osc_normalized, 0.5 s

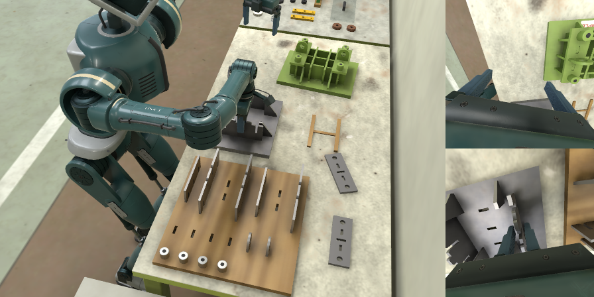R 389 21 912, 0 0 -100, 0 -100 0, 20. L 360 440 1019, -1 1 -100, 93 -36 -1, 110. Base. Camera 589 -1012 1875, -17 68 -71, 97 25 0

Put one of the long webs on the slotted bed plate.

[-0.028, -0.144, 0.455, 0.002, 0.002, 0.258, 0.53, 0.000, 0.000, 0.000, 0.000, 0.000, 0.000, -1.00, 0.000, 0.000, 0.000]
